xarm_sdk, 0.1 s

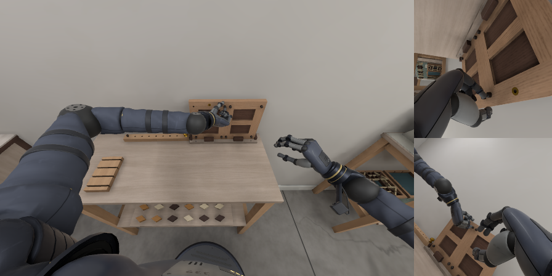R 477 -173 231, 47 73 -50, 27 42 87, 32, tips 15 24 124, 24 70 125, 6 70 126, -10 40 66, -22 39 60. L 658 54 256, 95 -24 21, -11 37 92, 9, tips 15 -30 124, 15 -64 125, 6 -43 74, -10 -40 66, -22 -39 59. Base. Head 12 47. Camera 128 16 617, 67 14 -73, 21 -98 0
right.set_servo_cartesian([477.4, -172.9, 230.7, 119.8, 0.1, 147.4])
right.set_gripper_position(280)
right.move_thumb(14.7, 23.6, 124.4)
right.move_index(23.6, 70.2, 125.3)
right.move_middle(6.0, 70.2, 125.5)
right.move_ring(-10.0, 40.0, 65.8)
right.move_little(-21.6, 38.6, 59.5)
left.set_servo_cartesian([657.8, 54.0, 255.5, 77.3, 18.7, 71.6])
left.set_gripper_position(82)
left.move_thumb(14.7, -29.5, 124.0)
left.move_index(15.1, -64.3, 124.9)
left.move_middle(6.5, -43.3, 74.1)
left.move_ring(-10.0, -39.8, 66.0)
left.move_little(-21.5, -39.0, 59.1)
base.move(0.0, 0.0, 0.0)
head.move(12.0, 47.0)

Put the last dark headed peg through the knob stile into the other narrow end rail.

right.set_servo_cartesian([477.3, -172.7, 230.7, 119.8, 0.1, 147.3])
right.set_gripper_position(281)
right.move_thumb(14.8, 24.3, 124.5)
right.move_ring(-10.1, 40.0, 65.5)
right.move_little(-21.4, 38.6, 59.5)
left.set_servo_cartesian([637.2, 69.2, 248.5, 77.3, 22.5, 74.7])
left.set_gripper_position(94)
left.move_thumb(14.7, -28.5, 124.0)
left.move_index(15.1, -65.3, 124.9)
left.move_middle(6.4, -43.2, 74.1)
left.move_ring(-10.0, -39.8, 66.2)
left.move_little(-21.3, -39.0, 59.1)
base.move(0.0, 0.1, 0.0)
head.move(12.1, 47.0)
